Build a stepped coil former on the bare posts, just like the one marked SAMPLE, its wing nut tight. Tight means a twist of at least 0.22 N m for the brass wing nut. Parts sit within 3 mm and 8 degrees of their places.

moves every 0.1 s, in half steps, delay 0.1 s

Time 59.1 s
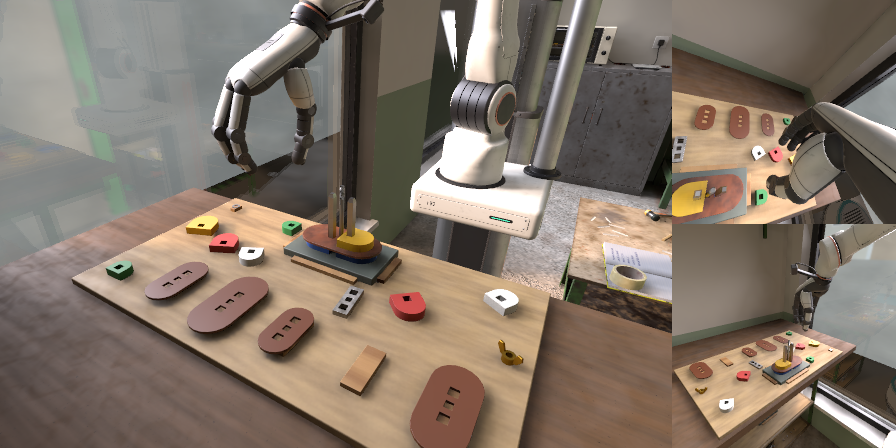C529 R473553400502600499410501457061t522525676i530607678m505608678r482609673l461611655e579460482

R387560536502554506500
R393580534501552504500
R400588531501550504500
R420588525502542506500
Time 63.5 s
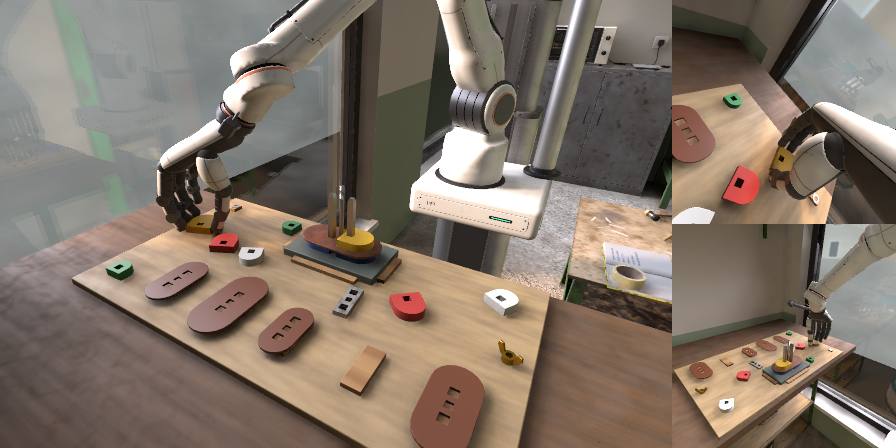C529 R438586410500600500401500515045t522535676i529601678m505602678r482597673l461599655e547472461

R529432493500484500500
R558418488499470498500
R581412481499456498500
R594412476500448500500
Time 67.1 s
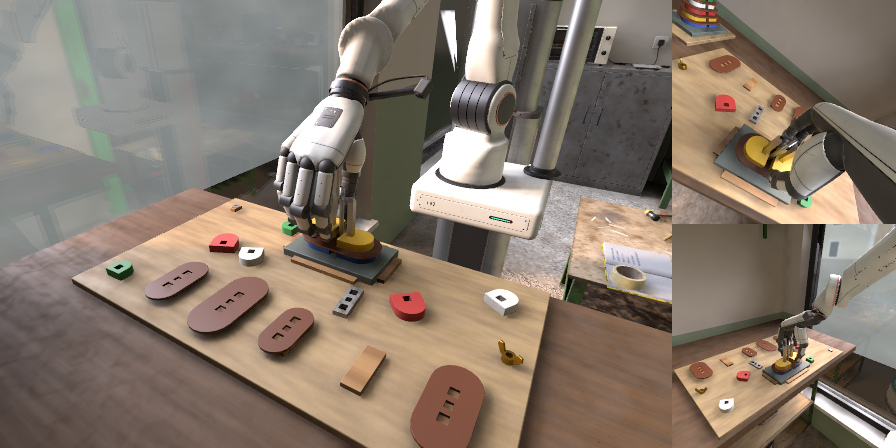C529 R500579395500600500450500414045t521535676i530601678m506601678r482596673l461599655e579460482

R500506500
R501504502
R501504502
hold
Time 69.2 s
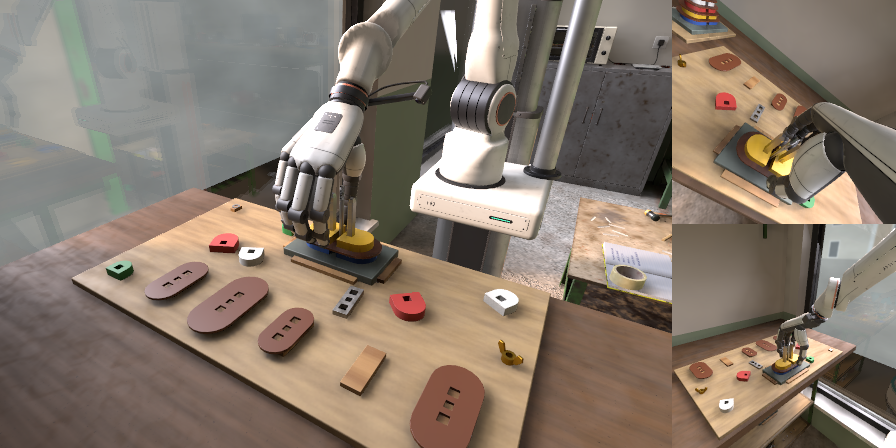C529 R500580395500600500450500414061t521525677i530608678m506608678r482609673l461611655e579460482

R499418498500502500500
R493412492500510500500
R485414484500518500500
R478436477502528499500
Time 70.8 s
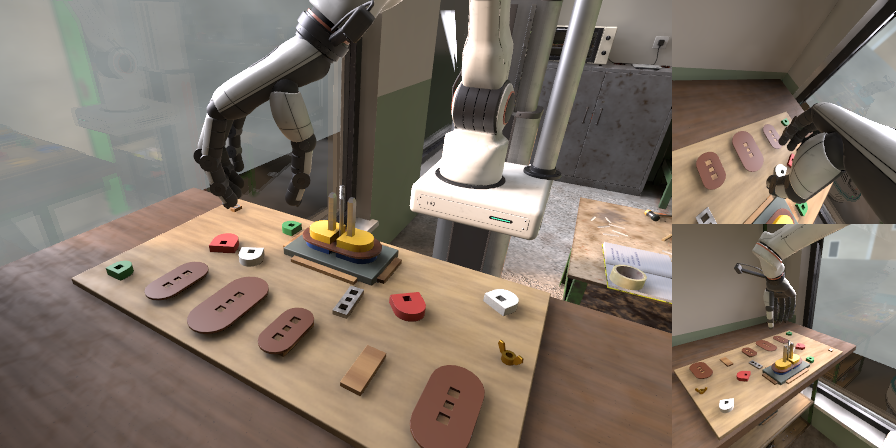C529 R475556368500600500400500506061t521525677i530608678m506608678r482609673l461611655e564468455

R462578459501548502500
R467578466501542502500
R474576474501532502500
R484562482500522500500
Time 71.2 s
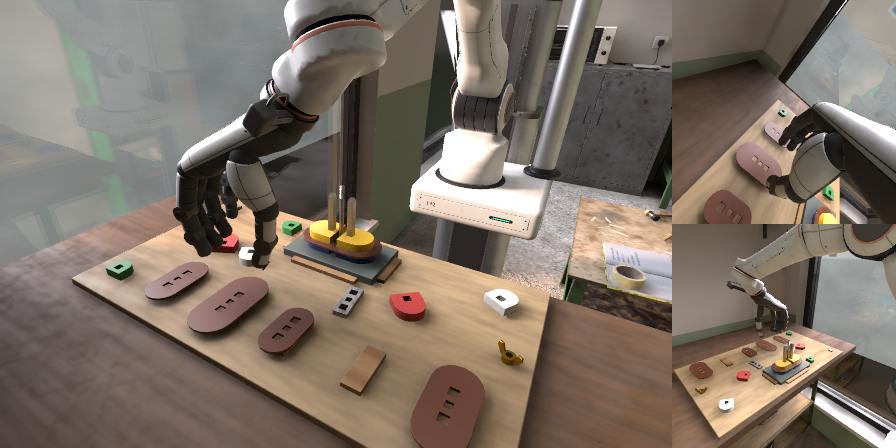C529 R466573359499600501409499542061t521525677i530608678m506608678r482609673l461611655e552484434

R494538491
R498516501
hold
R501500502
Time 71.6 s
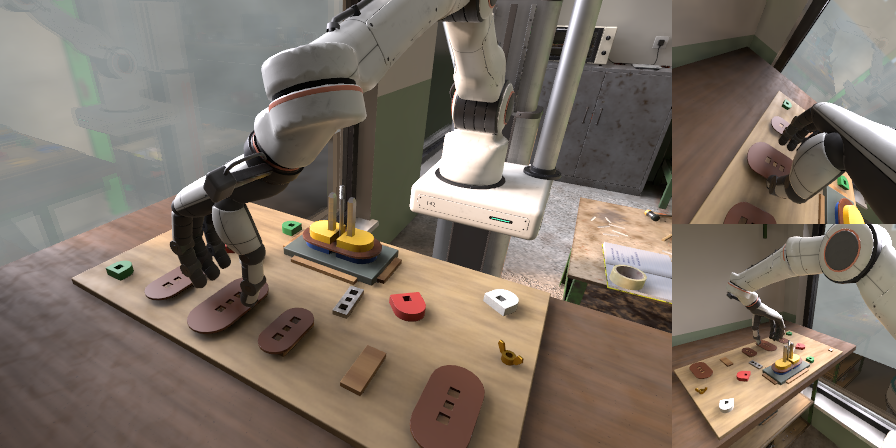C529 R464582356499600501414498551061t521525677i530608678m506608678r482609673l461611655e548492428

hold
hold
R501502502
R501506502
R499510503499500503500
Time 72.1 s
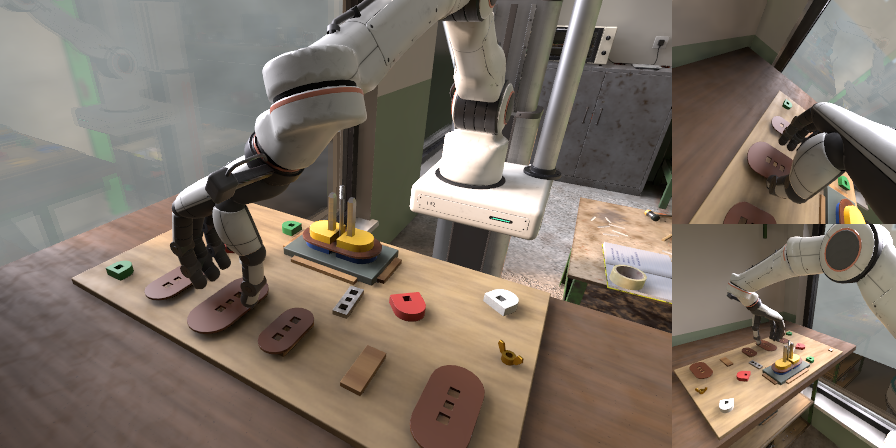C529 R464583356499600501414498551061t521525677i530608678m506608678r482609673l461611655e548492428

R499510503
R501508502
R500506500
R501506502
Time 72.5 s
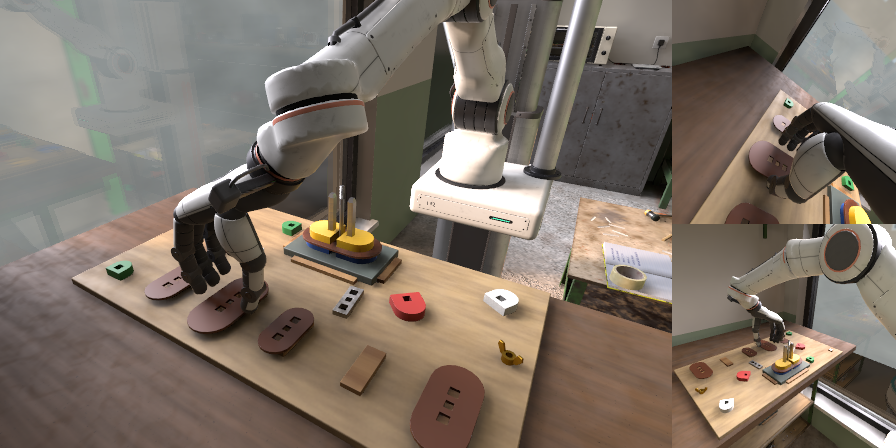C529 R464585356498600501414498551061t521525677i530608678m506608678r482609673l461611655e548492428

R501504502
hold
hold
hold
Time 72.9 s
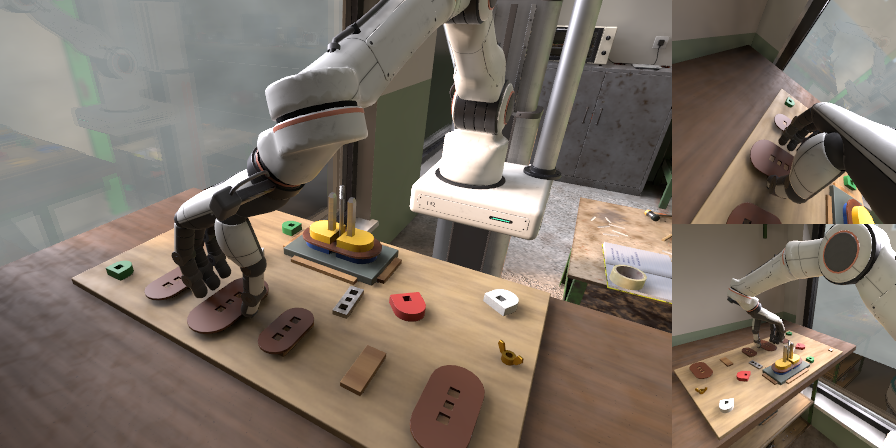C529 R464587356498600501414498551061t521525677i530608678m506608678r482609673l461611655e548493428

hold
hold
R501496502
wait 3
Rt500505500i500495500m500495500r500494500l500496500
R501500504
Rt500505500i500495500m500495500r500494500l500496500
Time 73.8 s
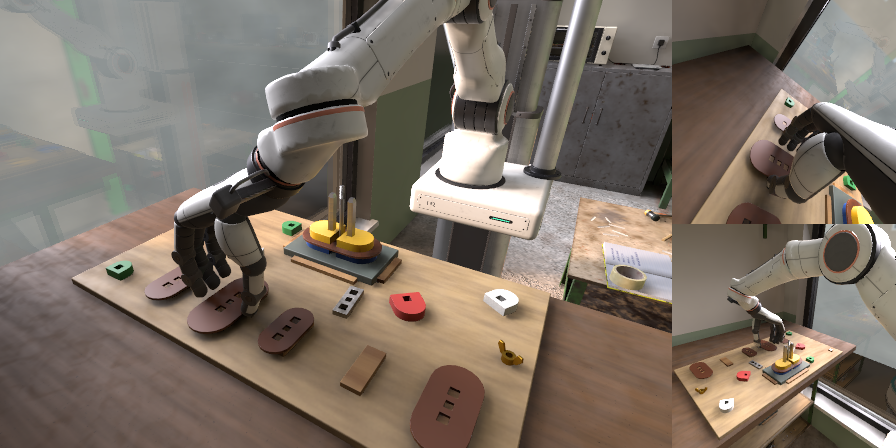C529 R464586356498600501414498551060t521526677i530607678m506607678r482608673l461611655e548493428

Rt500505500i500495500m500495500r500494500l500496500
Rt500499500i500495500m500495500r500494500l500496500
Ri500495500m500495500r500494500l500496500
Ri500495500m500500499r500494500l500495500
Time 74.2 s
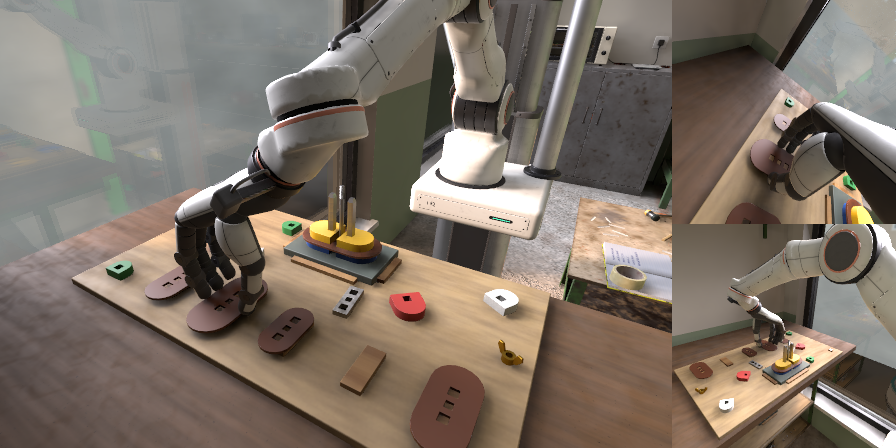C529 R464586357498600501414498551049t522531677i530600678m506601678r482599673l461605655e548492428

Ri500495500r500494500l500495500
Ri500495500r500494500l500495500
Rt500502500i500499500r500499500l500495500
Rt500508499i499497499m500498500
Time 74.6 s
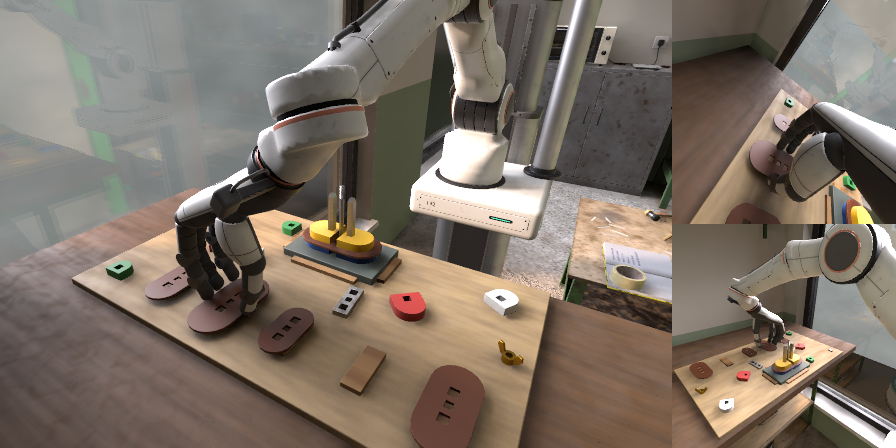C529 R464586357498600501414498551048t521528677i530594678m506601677r482591673l460598655e548492428

Rt501514498i499495498m500497500r500502500
Rt501516497i499492498m500496499
hold
hold
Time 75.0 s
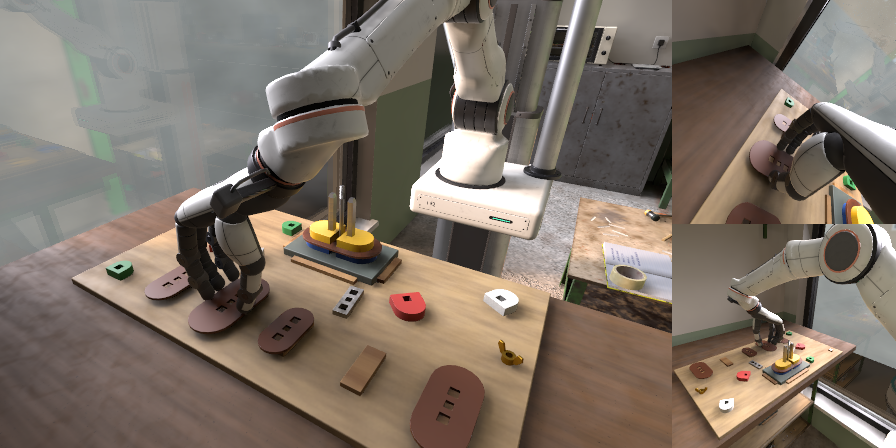C529 R464586356498600501414498551042t521534676i530595678m506599677r482592673l460596655e548492428

Ri500492498
hold
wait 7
R501496502
R501490502
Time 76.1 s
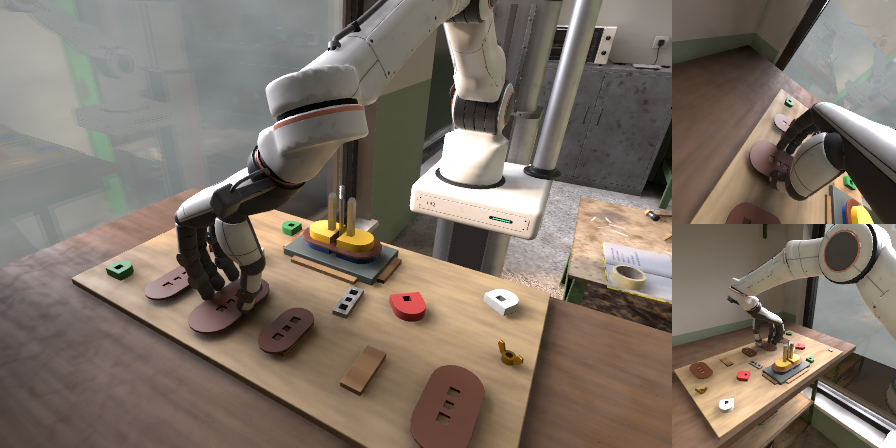C529 R464586356498600501414498551042t521534676i530595678m506600677r482592673l460596655e548492428

R504470505500496500500
R508442510500490500500
R518422519500478500500
R533416530500464500500
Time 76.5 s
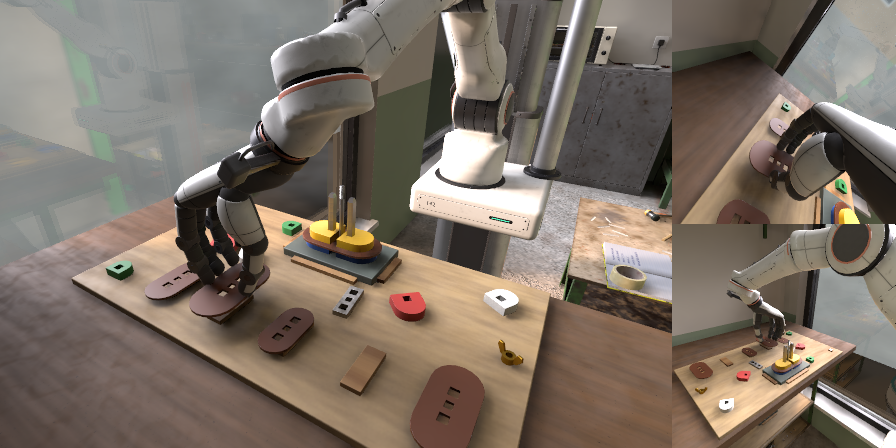C529 R465578358498600501411498546042t521534676i530595678m506600677r482592673l460596655e550489431

R543416539499454498500
R547416542499450498500
R548422545500446500500
R553436548500442500500
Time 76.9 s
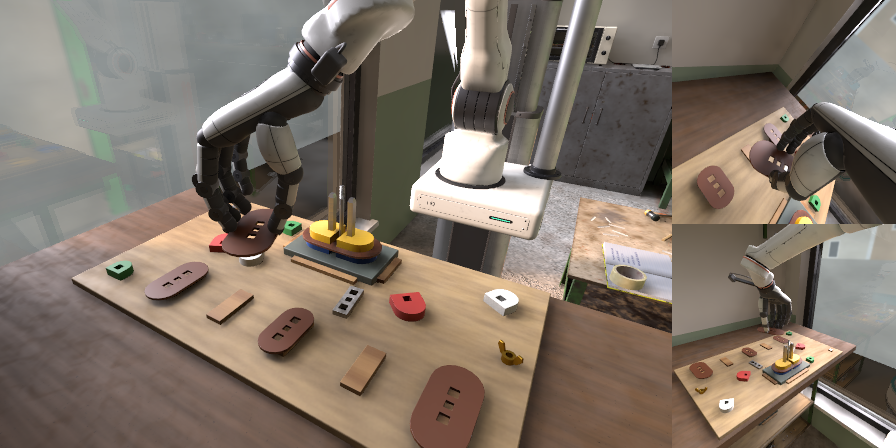C529 R476558367498600500400498506042t521534676i530595678m506600677r482592673l460596655e564468455

R557452551499440498500
R555474551499438498500
R555488551499438498500
R551496547499446498500
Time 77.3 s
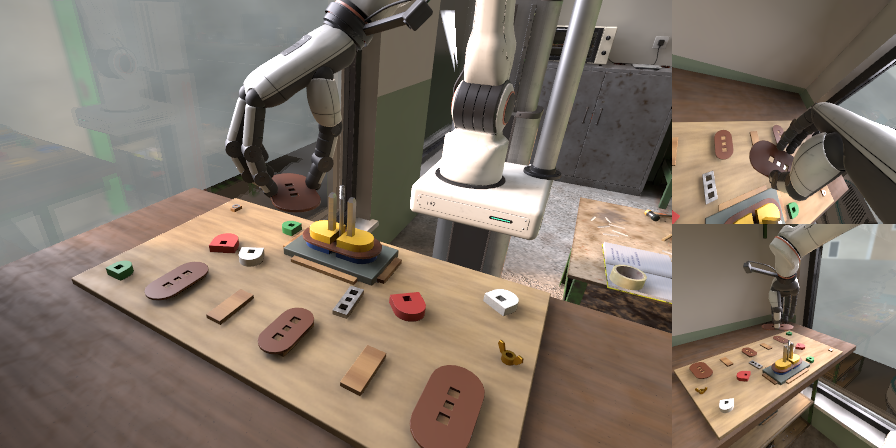C529 R488552378498600500409498459042t520534676i530595678m506600677r482592673l460596655e577460476

R542498541499454498500
R538500537501456497500
R537498535501458497500
R535498534499460496500
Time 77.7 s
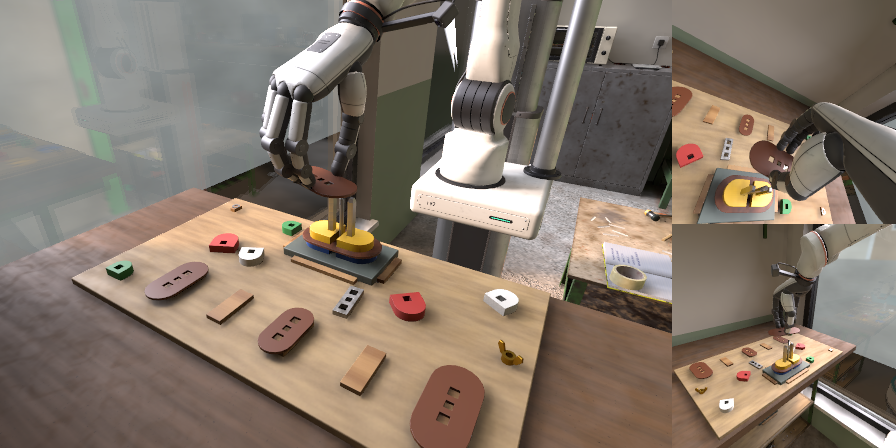C529 R496552385497600500426498433042t520534676i530595678m506600677r482592673l460596655e583460485

R531498531499462496500
R527500526500468496500
R520504518501478497500
R510510509499490498500
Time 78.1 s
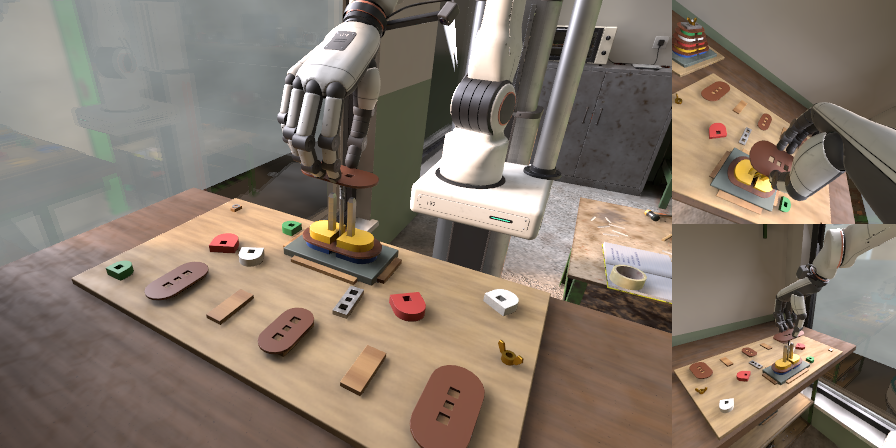C529 R503552391498600499446498416042t520534676i530595678m506600677r482592673l460596655e589460491

R503512503
R500508500501500497500
hold
R500498500499500498500
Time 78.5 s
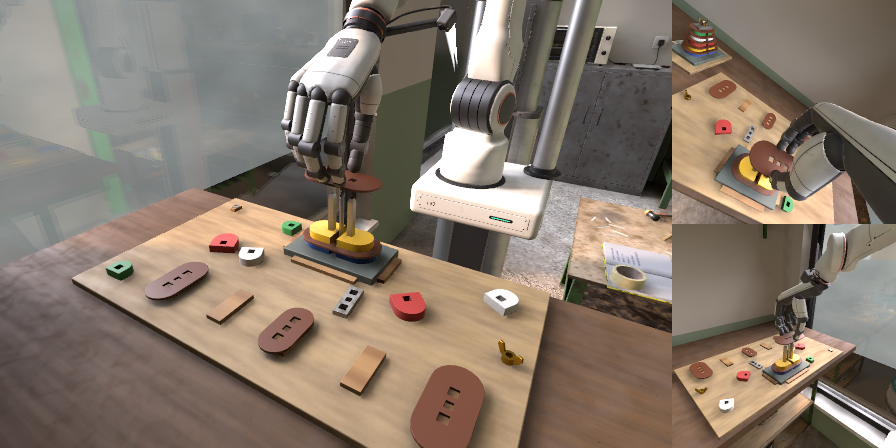C529 R504554392499600499449499414042t520534676i530595678m506600677r482592673l460596655e589460491

hold
hold
R500502500
R500504500
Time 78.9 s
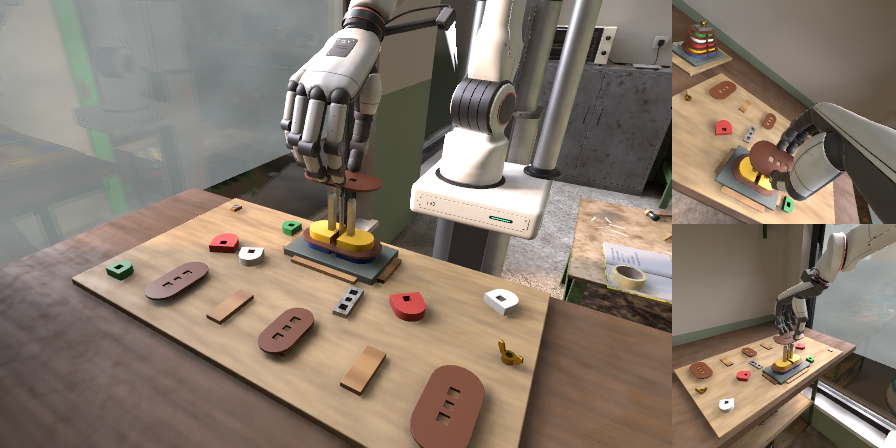C529 R504554392499600499449499414042t520534676i530595678m506600677r482592673l460596655e589460491

R499504498500502500500
R499504498
R500510500
R501518502
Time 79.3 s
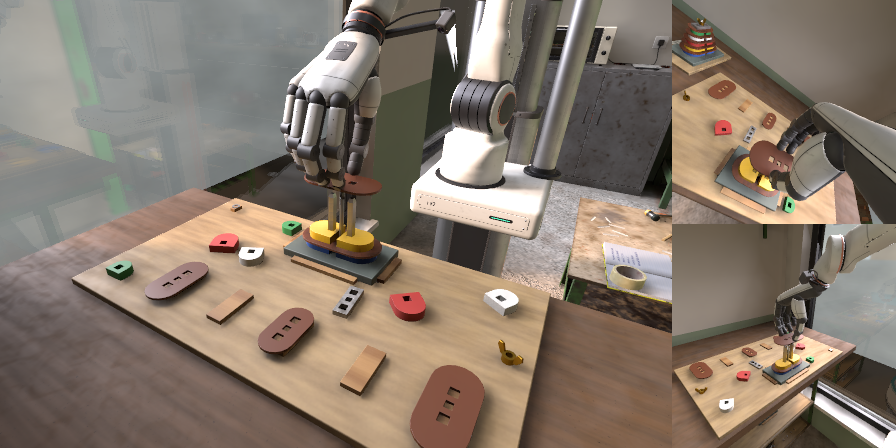C529 R504555391499600499448499415042t520534676i530595678m506600677r482592673l460596655e589460490

R501520502
R500520500
R500518500
R501518502
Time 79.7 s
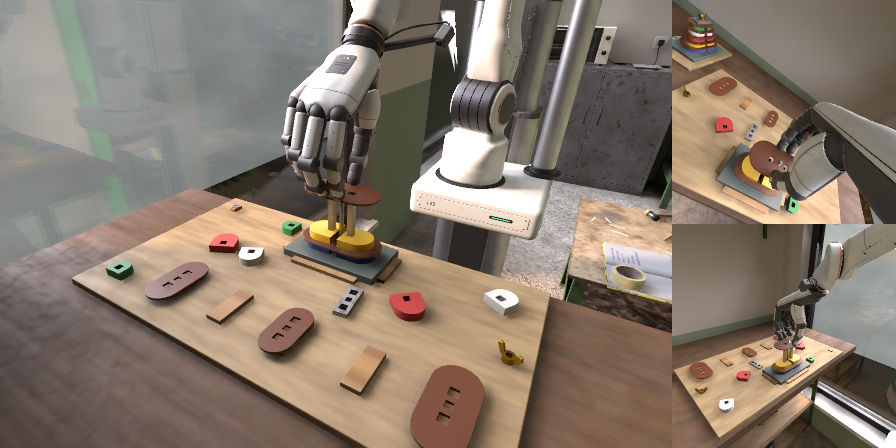C529 R504560391500600499448499415042t520534676i530595678m506600677r482592673l460596655e587460489

R501518502
R501520502
R500526500
R500530500
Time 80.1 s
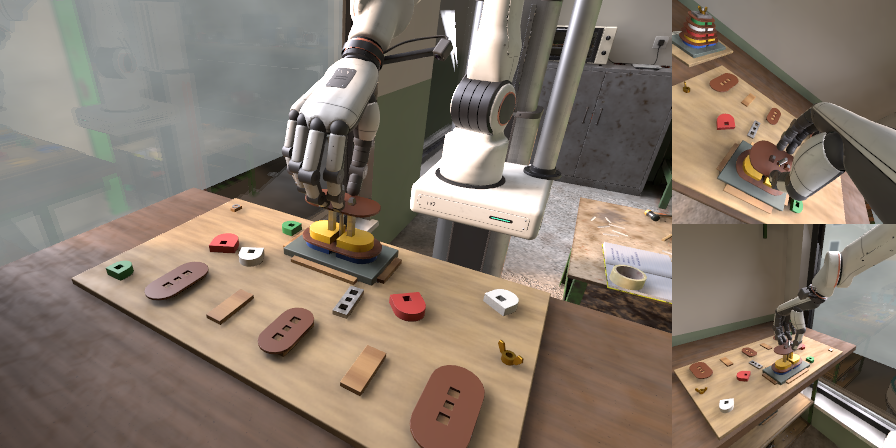C529 R504565391499600499448499415042t520534676i530595678m506600677r482592673l460596655e586460488

R501540502
R501544502
R501538502
R499524503
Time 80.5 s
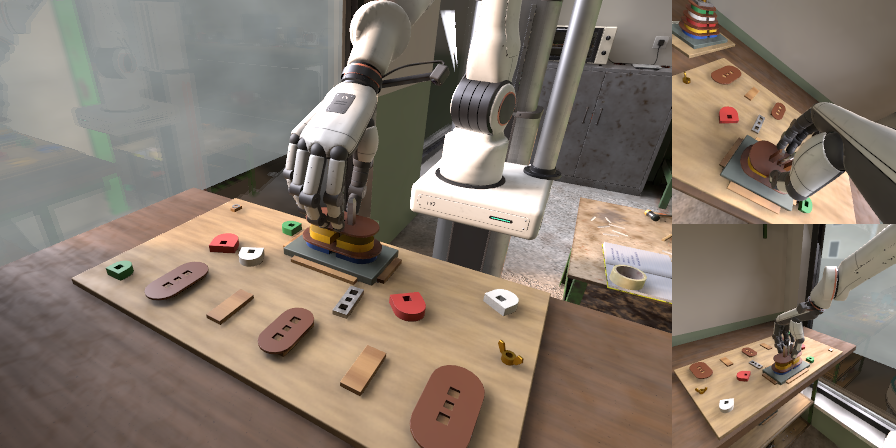C529 R504574391500600499448499415042t520534676i530595678m506600677r482592673l460596655e583460485

R499514503
R501508502
R500506500
R500504500
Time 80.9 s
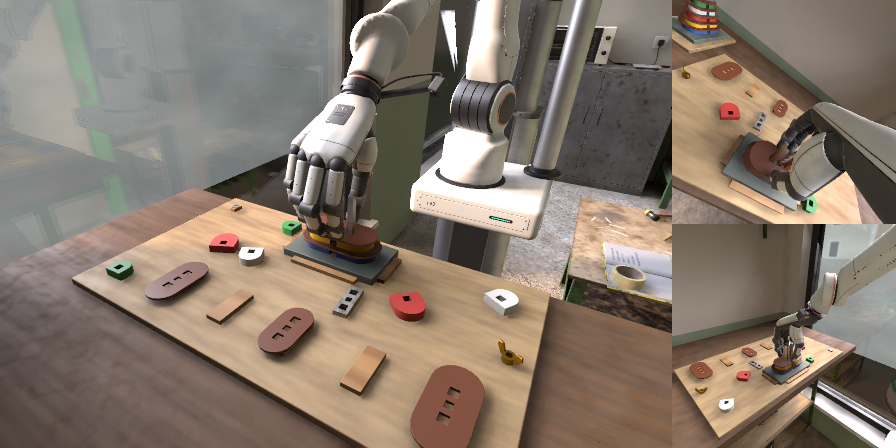C529 R504577391499600499448499415042t520534676i530595678m506600677r482592673l460596655e581460483

hold
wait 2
R500498500
hold
hold
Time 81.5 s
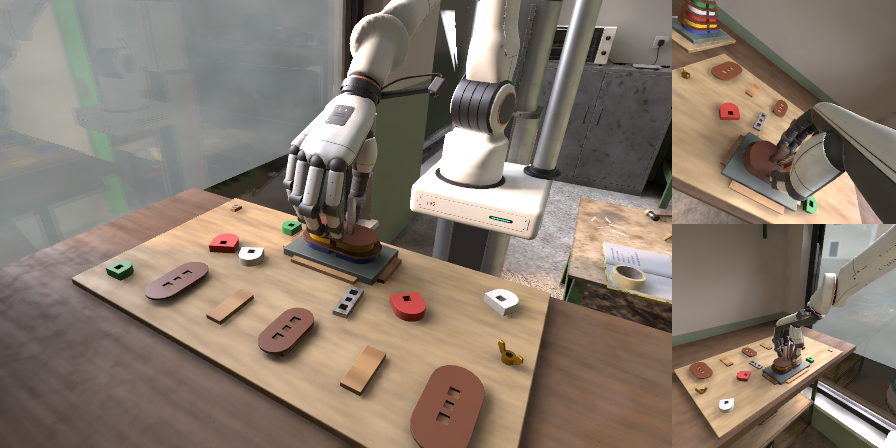C529 R504577391499600499448499415042t520534676i530595678m506600677r482592673l460596655e581460483

R501500502
hold
Rt502509499i500495499m500498500r500503500l500502500
Rt501501499i500503499m500502500r500508500l500508500
Rt501494500i500510500m500506500r500512500l500513500
Rt501492500i500511500m500507500r500512500l501512500
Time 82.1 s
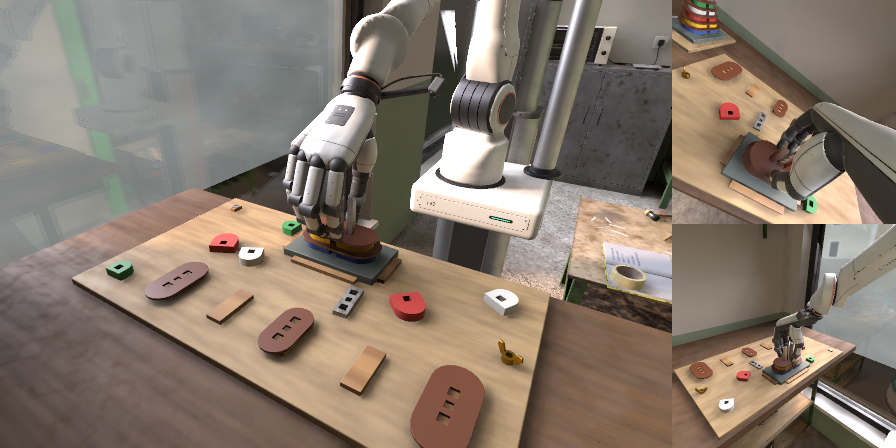C529 R504577391499600499448499415042t521535676i530596678m506601677r482598673l460601655e581460483

Rt500490501
Rt500493501
Rt500498500
Rt500501500
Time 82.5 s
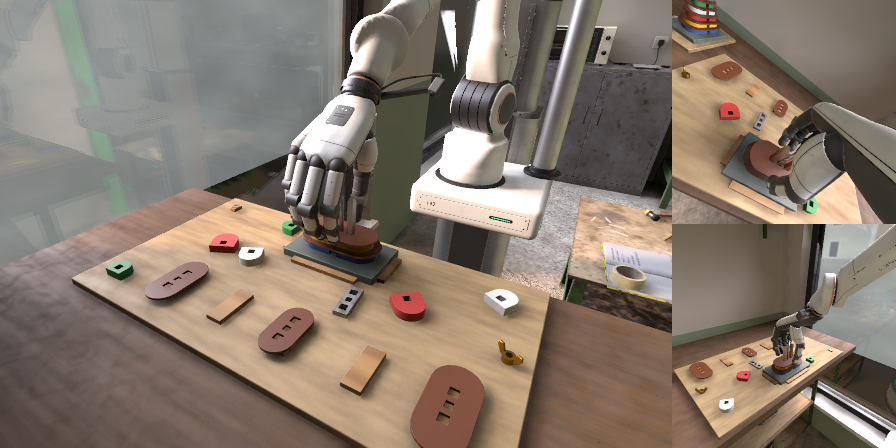C529 R504577391499600499448499415060t521525676i530606678m506607678r482608673l461610655e581460483

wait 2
R503488501500502500500
R504470499
R508454488500508500500
R517446478502516499500
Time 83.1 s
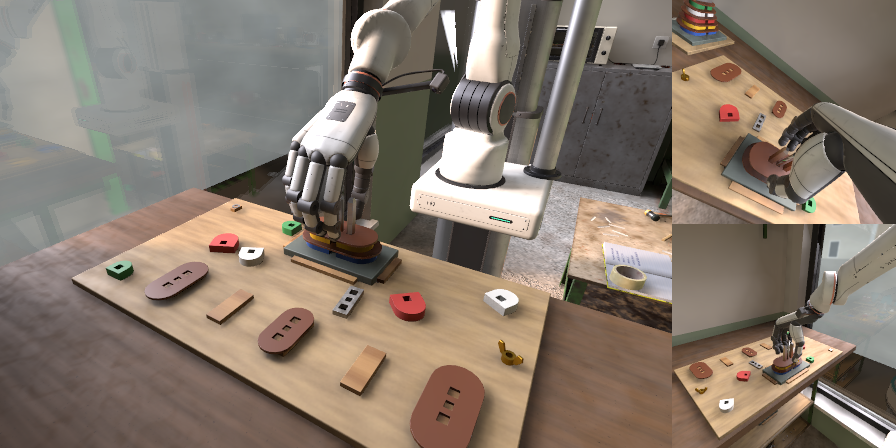C529 R504573391499600499446498416059t521526677i530606678m506607678r482608673l461610655e584460485

R521442472502520499500
R521450470500520500500
R523462465500524500500
R525474464502526499500
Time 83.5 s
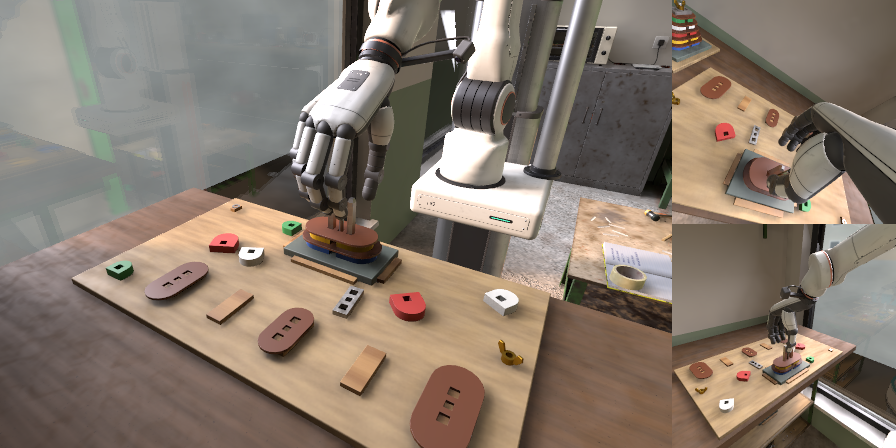C529 R509562384499600499434499425059t521526677i530606678m506607678r482608673l461610655e586460488

R524476463500526500500
R526476462500526500500
R531496458502530499500
R534520450502534499500
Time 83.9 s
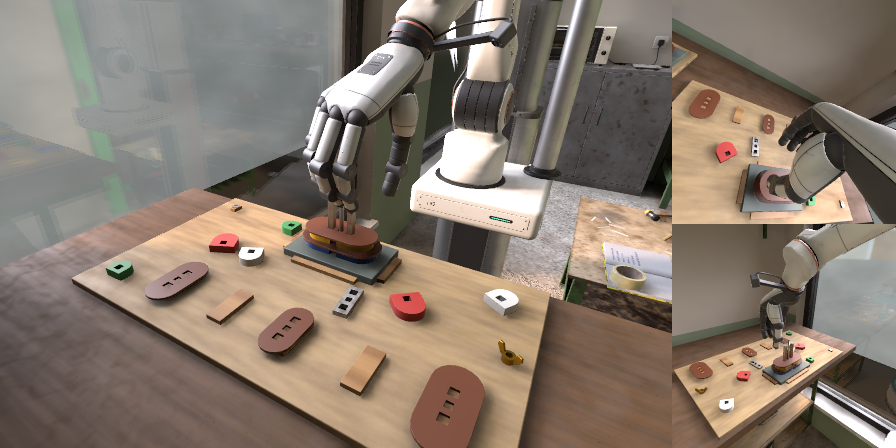C529 R514557377499600500421499438059t521526677i530606678m506607678r482608673l461610655e585460487

R536536445500538500500
R539554441500542500500
R542576438500544500500
R538588448499536498500
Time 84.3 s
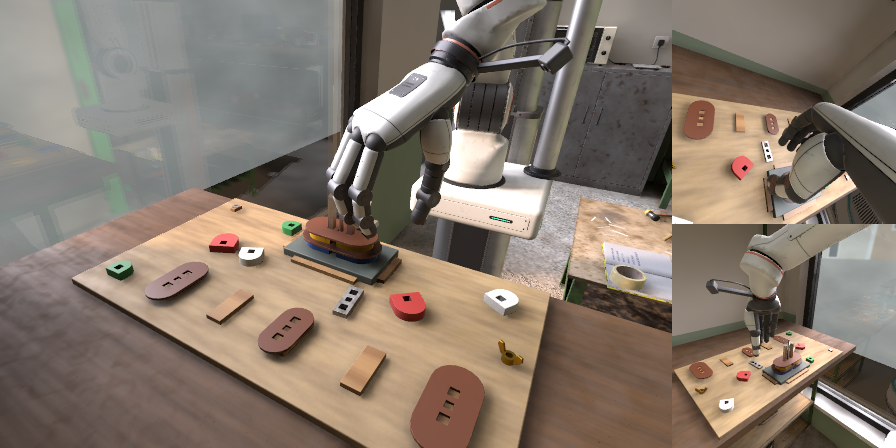C529 R521564365499600500407499464059t521526677i530606678m506607678r482608673l461610655e580461473

R524584469499522498500
R509558490499508498500
R502532499500502500500
R499512503
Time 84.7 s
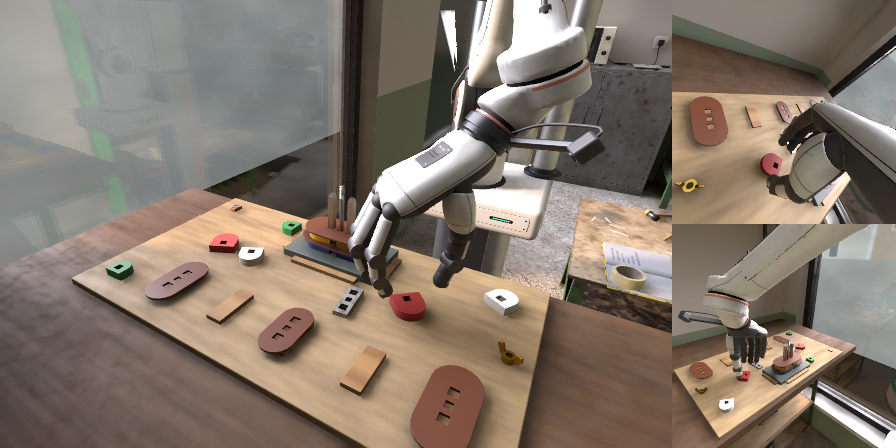C529 R527581357500600501402500483059t521526677i530606678m506607678r482608673l461610655e578465455

hold
hold
Rr500499500l500501500
R500500504t500502500i500499500r500498500l500498500
R500502504499500498500t501508499i500496500m500499500
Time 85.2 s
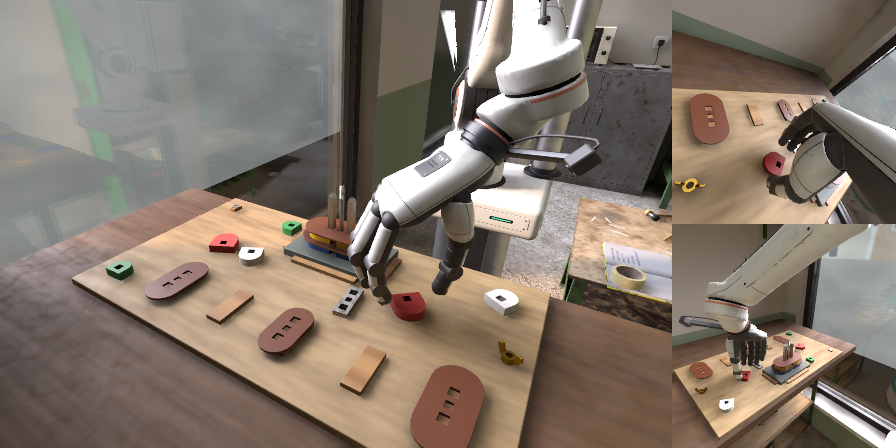C529 R527583357500600501402500483059t521526677i530606678m506607678r482607673l461610655e577466455

R500504504t500503500i500499500m499500500
R500506504t500508499i500496499m500497500
R500508504498498501500t499497500i500501500m500498500
R499508503
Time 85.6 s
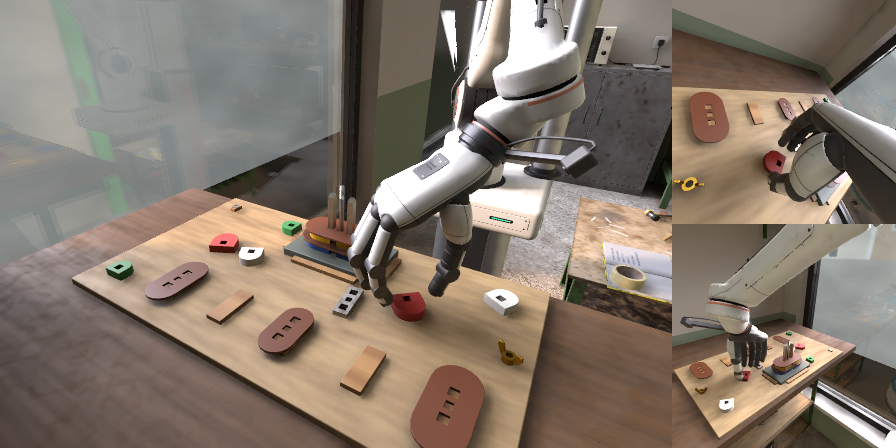C529 R527584358500600500402501483052t522531676i530604678m505606678r482606673l461608655e577466454

R499508503t500495501
R501510502
R501508502
R501506502
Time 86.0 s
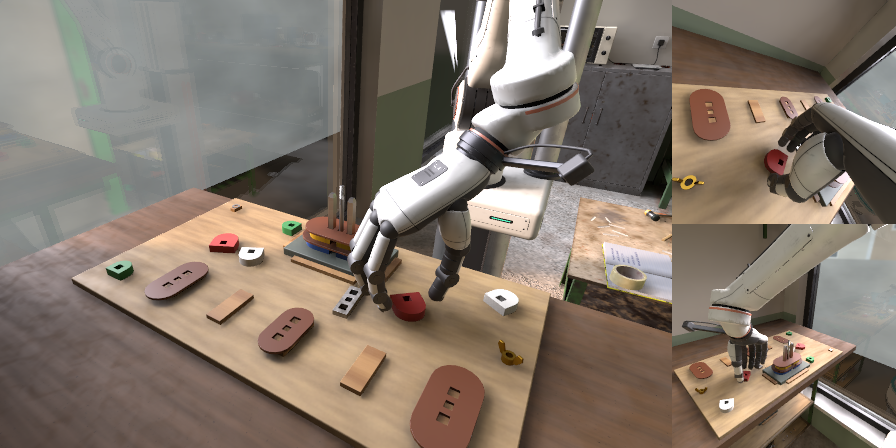C529 R527586358500600500402500482055t521528677i530604678m506605678r482606673l461608655e577466454

R499504503
R499504503
R499504503
R499506503
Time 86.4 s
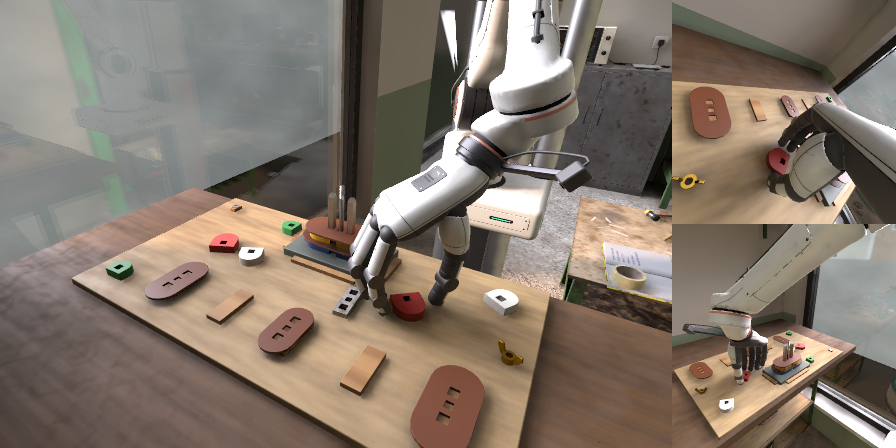C529 R527588358500600500402500482055t521528677i530604678m506605678r482606673l461608655e577466453

R501506502
R501498502
hold
hold
hold
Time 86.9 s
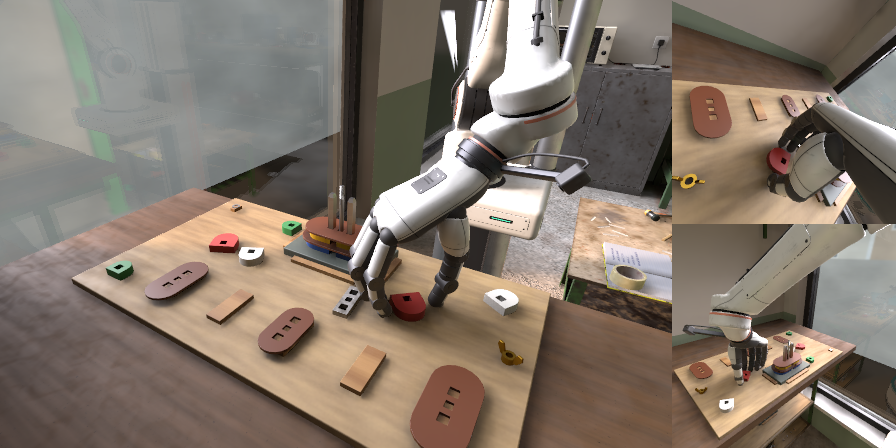C529 R527589358500600500402500482055t521528677i530605678m506605678r482606673l461608655e577466453

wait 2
Rt500504500i500498500m500498500r500496500l500499500
Rt500509500i500492500m500492500r500491500l500493500
Rt500503499i500496500m500497500r500495500l500494500
Rt500508499i500497500r500496500l500494500
Rt501514497i500494499m500498499r500496500l500495500
